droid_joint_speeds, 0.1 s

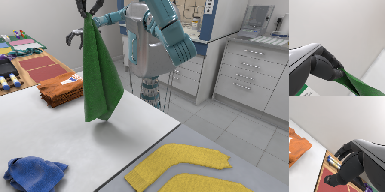R joints 59 68 -64 136 21 -51 63, 485 -193 1042, 44 17 -88, 83 30 47, 60, tips 16 9 125, 21 84 125, 4 85 125. L joints 27 75 39 126 74 -91 27, 399 438 1302, 49 4 -87, -87 -5 -49, 0, tips 15 -36 125, 22 -50 125, 4 -49 126. Torso joints 330. Base. Camera 416 1049 1364, -28 -79 -54, -94 33 0

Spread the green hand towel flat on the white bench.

[0.00, -0.01, 0.00, -0.02, 0.01, 0.01, -0.01, 0.38, 0.000, 0.000, 0.000, 0.000, 0.000, 0.000, 0.000, 0.000, 0.000, 0.01, 0.54, -0.58, -0.02, 0.08, 0.64, 0.41, 1.00, 0.000, 0.000, 0.000, 0.000, 0.000, 0.000, 0.000, 0.000, 0.000, 0.000, -0.031, 0.052, 0.11]
